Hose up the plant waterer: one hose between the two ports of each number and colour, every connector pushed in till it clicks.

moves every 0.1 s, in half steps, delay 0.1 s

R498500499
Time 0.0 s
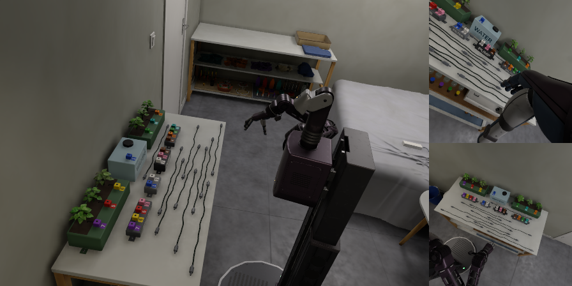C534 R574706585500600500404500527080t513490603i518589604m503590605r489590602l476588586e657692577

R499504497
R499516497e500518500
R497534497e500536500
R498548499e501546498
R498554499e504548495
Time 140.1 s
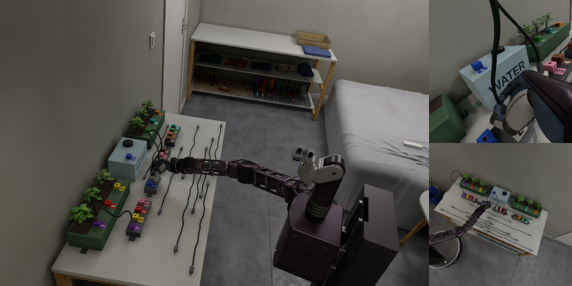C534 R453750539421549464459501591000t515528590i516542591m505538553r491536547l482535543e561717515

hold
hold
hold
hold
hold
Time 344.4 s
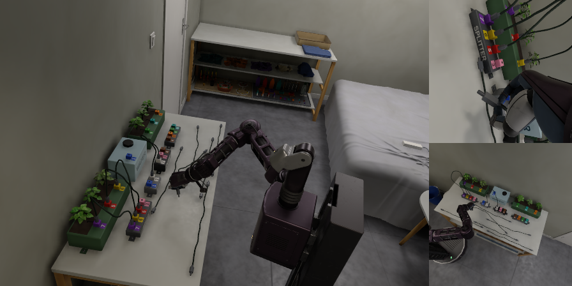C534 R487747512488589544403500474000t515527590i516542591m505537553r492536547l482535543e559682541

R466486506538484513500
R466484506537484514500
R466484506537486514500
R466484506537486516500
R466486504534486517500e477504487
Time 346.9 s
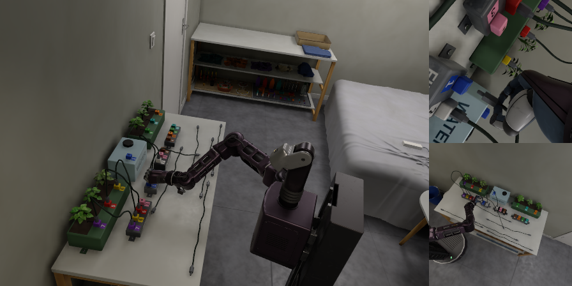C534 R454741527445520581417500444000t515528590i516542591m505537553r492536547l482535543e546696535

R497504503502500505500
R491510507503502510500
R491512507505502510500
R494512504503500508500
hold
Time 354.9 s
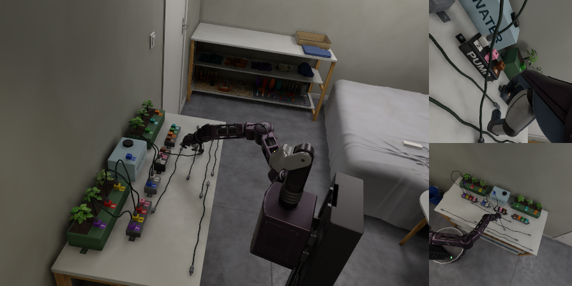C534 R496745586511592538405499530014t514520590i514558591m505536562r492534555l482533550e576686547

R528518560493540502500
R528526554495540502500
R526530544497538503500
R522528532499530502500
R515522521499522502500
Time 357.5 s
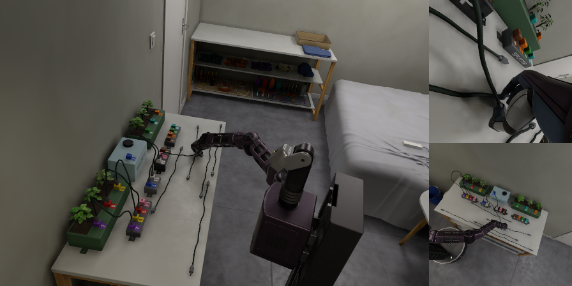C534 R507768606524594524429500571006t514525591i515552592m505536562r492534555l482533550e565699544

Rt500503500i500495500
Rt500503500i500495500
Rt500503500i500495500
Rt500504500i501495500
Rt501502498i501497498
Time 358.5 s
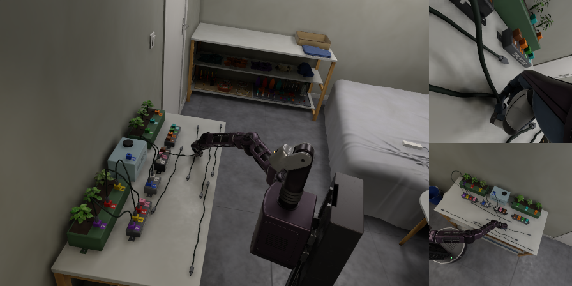C534 R507768606524594524429500571000t515530590i516544591m505536560r492533553l482533548e565699544

R496462494r500500498l501501498
R482442486497500503500m500500497r500500498l500500498
R465432474493498506500i503488492r500500498e497466501
R456436447489498511500m500500497r500500498l500500498e504462501
R458450421487498512500e514464503
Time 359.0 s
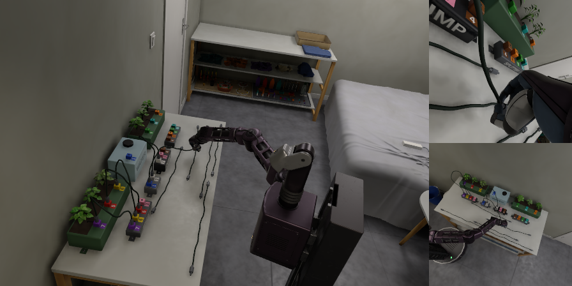C534 R502756602521595522429500570000t515530590i516544591m506536555r492533550l482533545e566694545

R470470400487496512500
R478486391487496512500t502514492i503486491m500501499r500501499l500501499
R484494387487496512500t502516491i503485490
R485498385487498512500i504485489m500501499r500501499
R486498387487498512500l500501499
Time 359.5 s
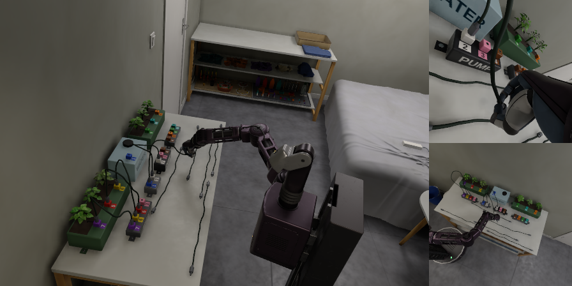C534 R495751576510599511427499568000t515530590i516544591m506537553r492534549l482534544e572688546

R484498387485496511500t502517491r499501499e502496501
R484498387485496511500e498492499
R484498387485496511500
R484500387485496511500r500501499
R484498387487496512500
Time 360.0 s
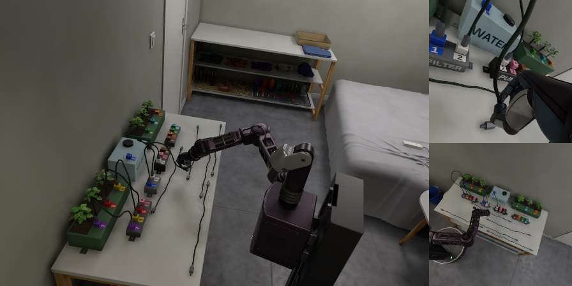C534 R491751551500600501425500567000t515530590i516544591m506538553r491535548l482535543e573687546

R483498384487496512500
R483498388485498511500e471500493
R485498389485498511500e462500487
R484496387485496511500e458502486
R483498388487496510500e455510485
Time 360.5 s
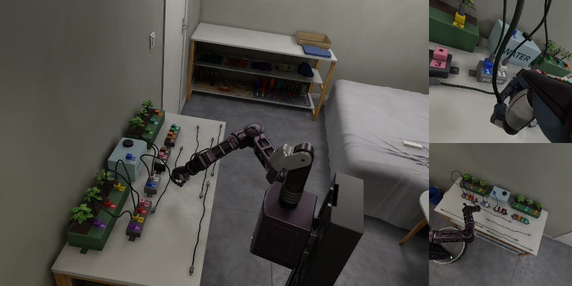C534 R486751519489599487424500565000t515530590i516544591m506538553r492536547l482535543e565688544

R483496388487496512500e450510481
R485500389485496511500e445514475
R485498389485496511500
R484498387486496509500
R484498391487496510500
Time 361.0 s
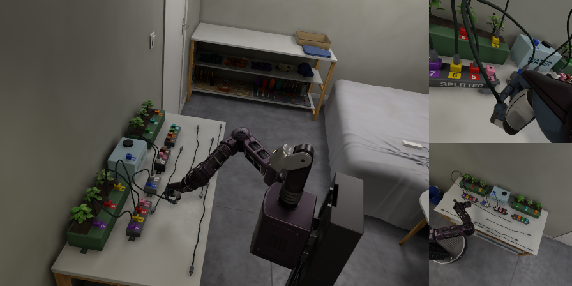C534 R481750490480595475422500562000t515530590i516544591m506538553r492536547l482535543e552691539

R488498410488498508500e449514465
R492500432491498507500
R495500464
R499498487
hold
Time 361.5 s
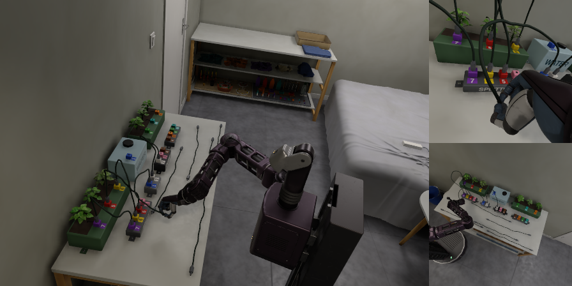C534 R478750473476591468420500561000t515530590i516544591m506538553r492536547l482535543e541695531

hold
R501500498
hold
hold
R501502498
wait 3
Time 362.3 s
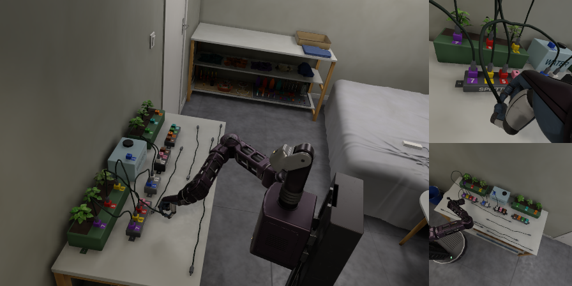C534 R478750473476591468420500561000t515530590i516544591m506538553r492536547l482535543e540695531

B500498501
B501493502
R500498500 B502487503
B503479505
B504472507
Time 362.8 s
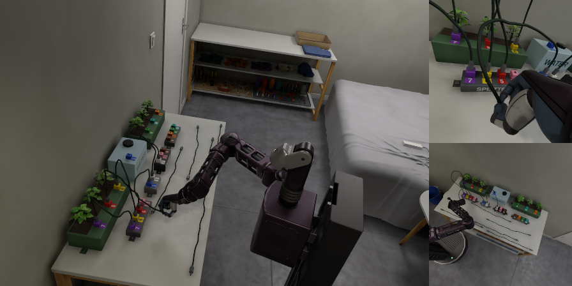C534 R479750476476592468420500560000t515530590i516544591m506538553r492536547l482535543e541695533

B505465509
B506459511
B507453513
B507449514
B508444515
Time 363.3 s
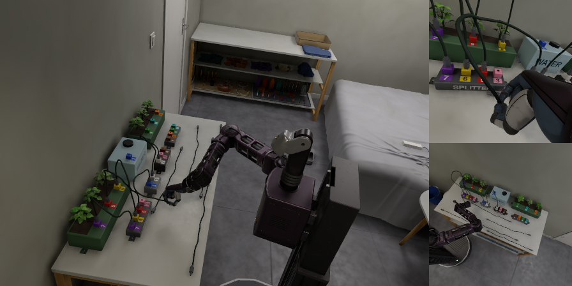C534 R481750492477592467418500557000t515530590i516544591m506538553r492536547l482535543e541695550

B509440516
B510436517
B510433518
B510432518
B511430519
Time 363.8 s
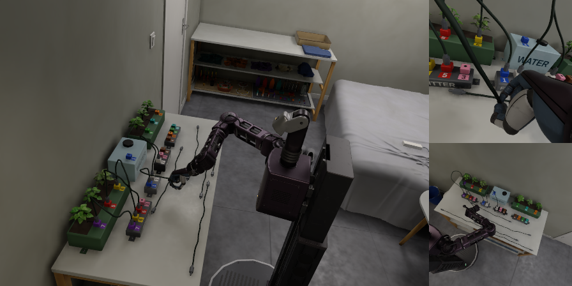C534 R484750518479591465414500552000t515530590i516544591m506538553r492536547l482535543e540695578

B511429519
B511430518
B511430518
B510433518
B509436517
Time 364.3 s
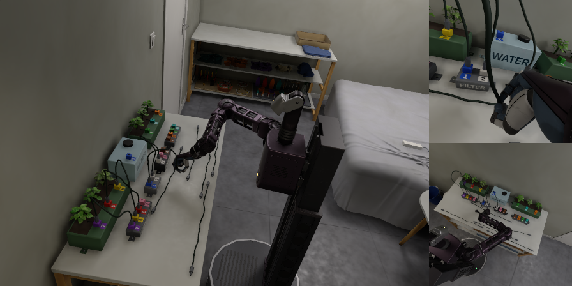C534 R485750544481591464411500547000t515530590i516544591m506538553r492536547l482535543e537695611

B509440516
B509443515
R501500498 B508449514
B507453513
B506458511
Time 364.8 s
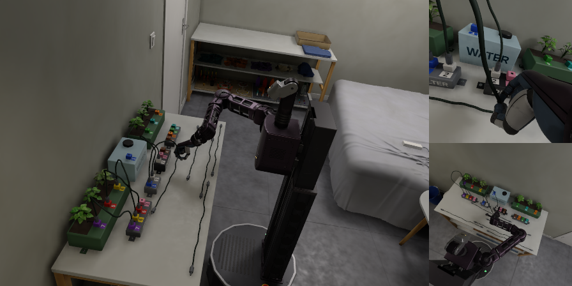C534 R485750570484591463409500541000t515530590i516544591m506538553r492536547l482535543e533695638

B505465509
B504472507
B503479506
B502486504
B501493502
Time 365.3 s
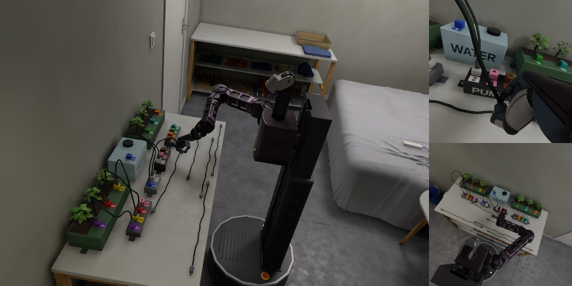C534 R484750582485591463408500538000t515530590i516544591m506538553r492536547l482535543e529695653

hold
hold
hold
hold
R498480499492498503500
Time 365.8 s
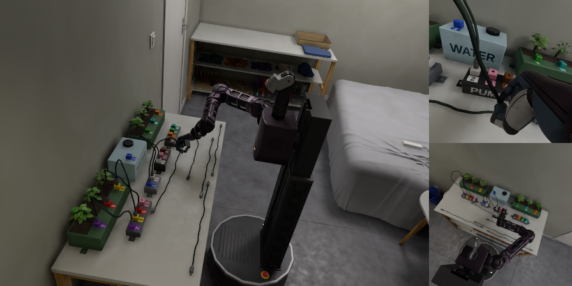C534 R484750583485591463408500538000t515530590i516544591m506538553r492536547l482535543e529695655

R494460498483496506500
R491436496472496511500
R489422496467494513500
R487414495465492514500e534486539
R485414494463492513500e533488536
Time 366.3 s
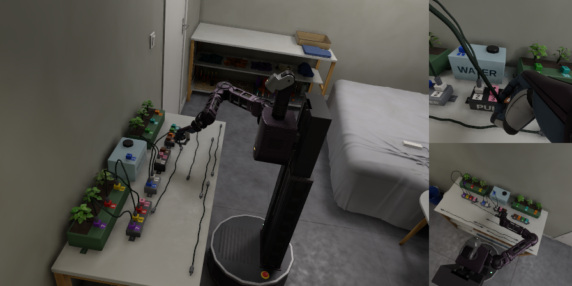C534 R482736582480581445406500534000t515530590i516544591m506538553r492536547l482535543e534694661

R483414494460494515500e530492529
R479416494461494513500e527494525
R468420494463494512500e516496515
R452424490466494510500e503494503
R430438488478496507500
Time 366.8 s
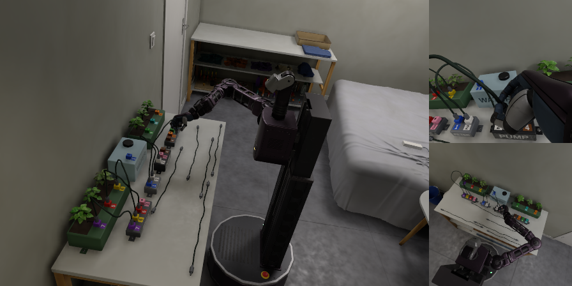C534 R475714580476556421404500529000t515530590i516544591m506538553r492536547l482535543e540691667

R407448485
R391462483
R388478485e451466438
R385494481
R387508476
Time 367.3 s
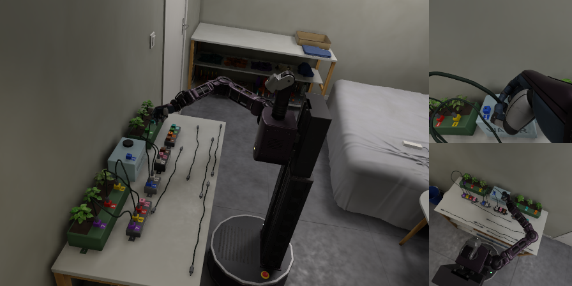C534 R450704577477550416404501527000t515530590i516544591m506538553r492536547l482535543e531685657

R393528467
R403548462
R418564451
R434574442
R462568442
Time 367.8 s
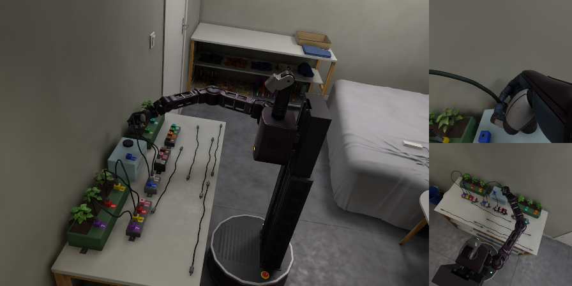C534 R425714568477550416404500527000t515530590i516544591m506538553r492536547l482535543e518689633

R485554451
R498536465
R501524475
R501514485
hold
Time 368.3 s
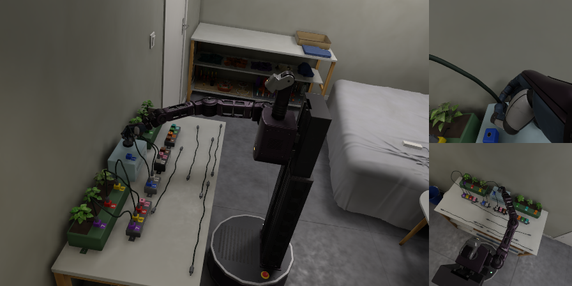C534 R422724559476550417404500527000t515530590i516544591m506538553r492536547l482535543e515699619

hold
R503498499
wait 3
R503496497
hold
hold
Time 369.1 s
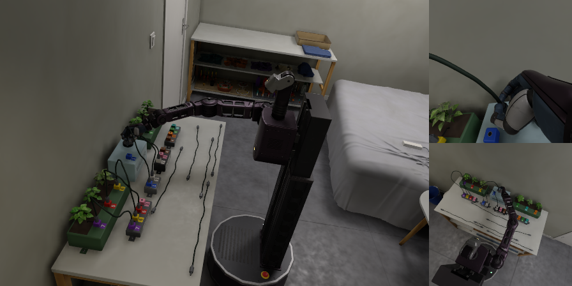C534 R422724558476550417404500527000t515530590i516544591m506538553r492536547l482535543e515699618

hold
R510502480494500500500e499498497
R517506462486500497500e500496494
R520510454485500494500
R516510459487500495500
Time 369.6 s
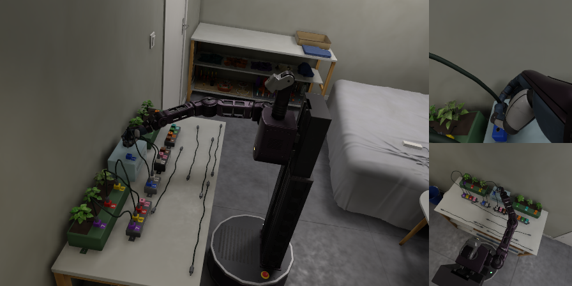C534 R423725555477547415404502527000t515530590i516544591m506538553r492536547l482535543e515698617

R512510470491500496500
R510508480494500498500
R506504490496500499500
hold
hold
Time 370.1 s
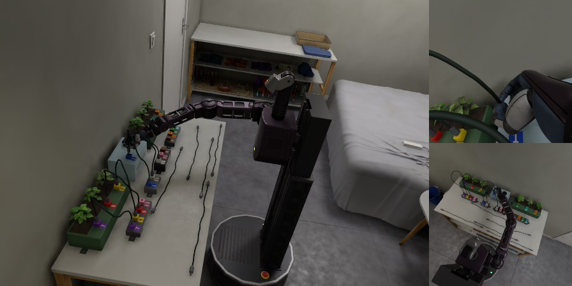C534 R425727548478540411404508527000t515530590i516544591m506538553r492536547l482535543e515699615

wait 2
R501502496502500501500
R501504496
R501508496502500501500
R503508499
R503510499
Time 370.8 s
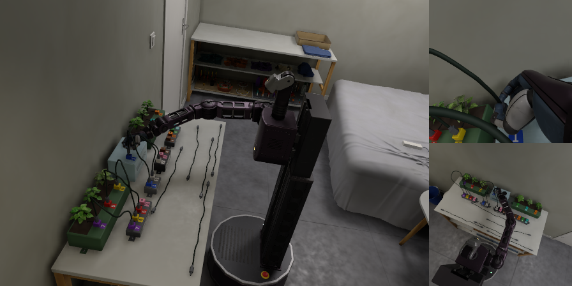C534 R425728548478541411404507527000t515530590i516544591m506538553r492536547l482535543e515700614

R503510499
R501514498
R501518498
hold
hold
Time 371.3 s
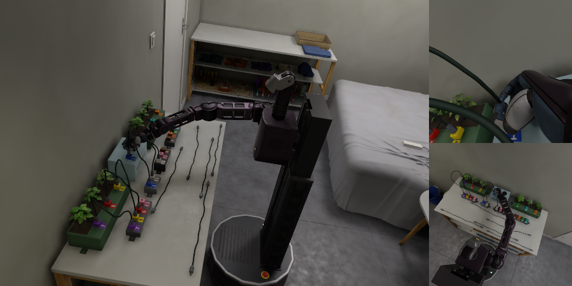C534 R425730548478541411404507527000t515530589i516544591m506538553r492536547l482535543e515702613

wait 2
R501514498
R499520497
R499524497
R499526497
R499528497
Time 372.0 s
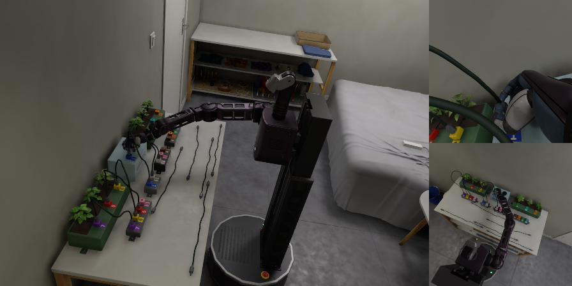C534 R425730548478540411404506527000t515530589i516544591m506538553r492536547l482535543e515703613

R499530497
R498532499
R498534499
hold
hold
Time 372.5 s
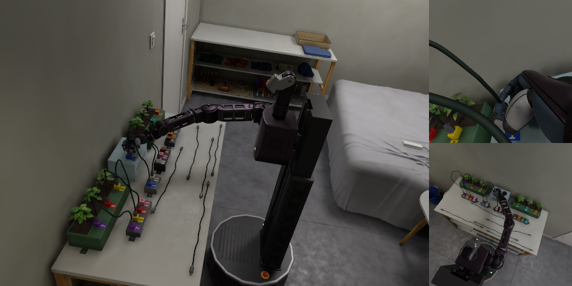C534 R425732548477540411404506527000t515530589i516544590m506538553r492536547l482535543e515705612

hold
R501514498
R503504499
R503498499
R503496499
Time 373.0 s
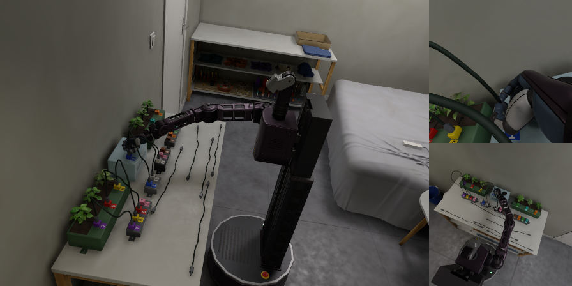C534 R425732548478541412404506527000t515530589i516544590m506538553r492536547l482535543e515704613

R503496499
hold
hold
R501502496
R501506496
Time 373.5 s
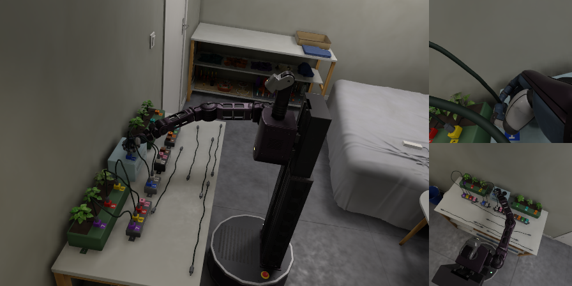C534 R425731548478541412404507527000t515530590i516544591m506538553r492536547l482535543e515703614

R500510496
R500512496
R500514496
R500518496
hold
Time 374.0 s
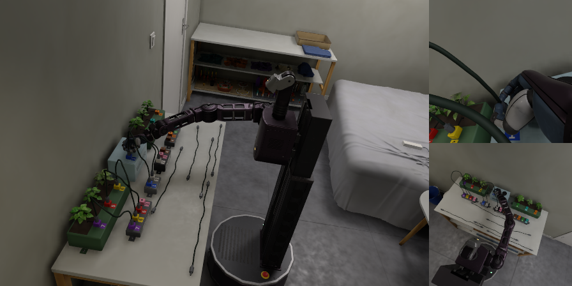C534 R425732548478541411404507527000t515530589i516544591m506538553r492536547l482535543e515704612

R500520496
hold
hold
R501510498
R503504499
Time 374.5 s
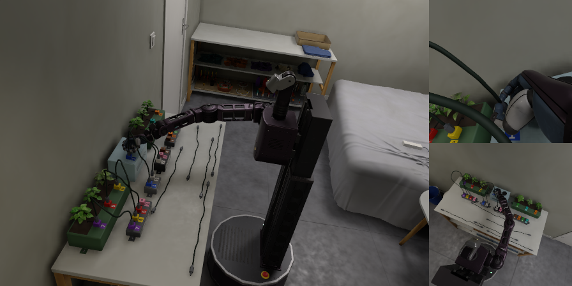C534 R425732548477540411404506527000t515530589i516544590m506538553r492536547l482535543e515705612

R503498499e499482508
R503496499
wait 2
Rt502516491
Rt501511495i502491494m500500502r500500501l500500501
Rt500500499i500504499m500500505r500499505l500499503
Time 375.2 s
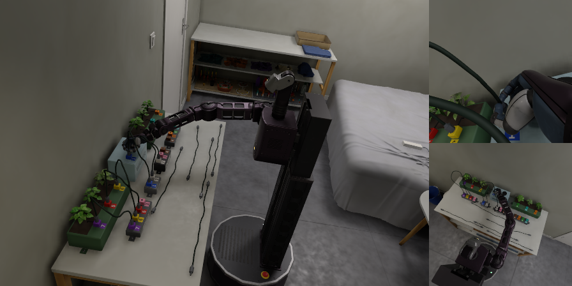C534 R425731548478541411404507527000t515530590i516544591m506538553r492536547l482535543e515702613

Rt499492502i498513500m500499508l501497505
Rt499490501i498514500m500499504r500498507l501498506
Rt499490501i498512501m500500505
Rt500496500i499504501
Rl500500501
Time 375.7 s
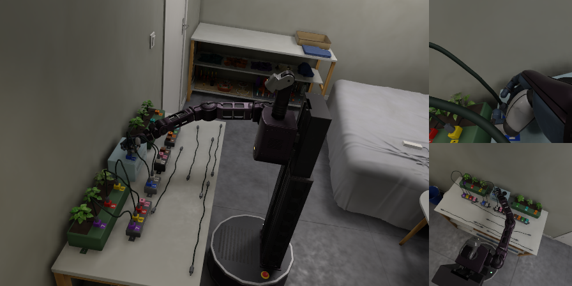C534 R425731548478541411404507527015t514520591i514559591m506537560r492533555l482533549e515702613

R504498500i500499500
R506494511t500501500
R508490524
R513482539e506486552
R517472550e509486566
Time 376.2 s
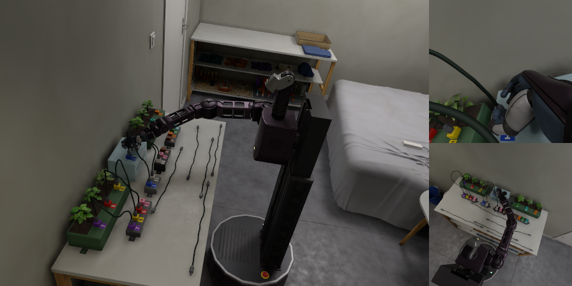C534 R426730551478541412404507527014t514521591i514558592m506537562r492533555l482533550e515700616

R531456564e518478591
R548448570
R572450562
R592460546
R603466533
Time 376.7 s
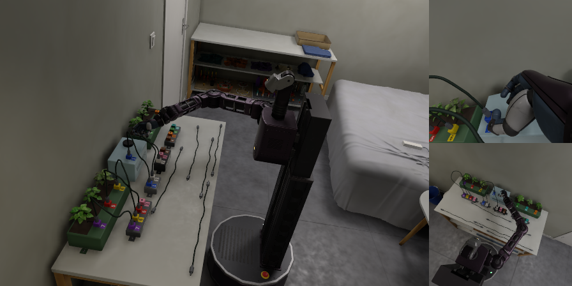C534 R437719567477541412404507528014t514521591i514558592m506537562r492533555l482533550e520696639

R607470528
R607470528e554498577
R610472527e556494571
R611472524e555490562
R608476516503496499500
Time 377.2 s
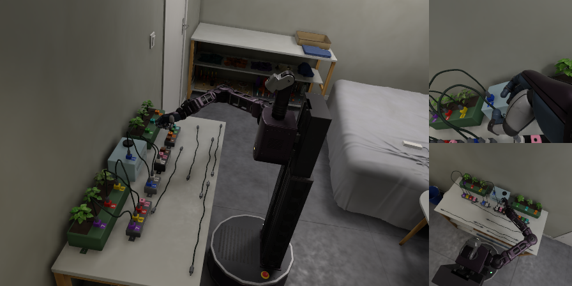C534 R463712575477541412404506528014t514521591i514558592m506537562r492533555l482533550e534698660

R596480496513490499500
R584488477523482496500
R561496466526480495500
R540500468520484497500
R521500480511492498500
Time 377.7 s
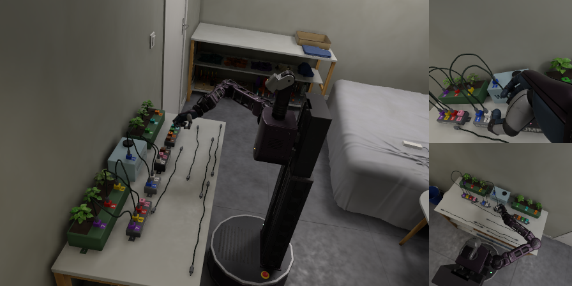C534 R484708573487553416402505519014t514521591i514558592m506537562r492533555l482533550e540693667

R510500491
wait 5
R501500496
hold
hold
hold
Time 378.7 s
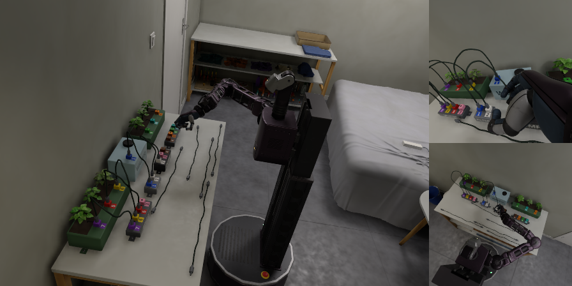C534 R486708571489556418402505517014t514521591i514558592m506537562r492533555l482533550e539691666

B500504496
B498515486
B496531471
R502498490 B495545457
B495555449
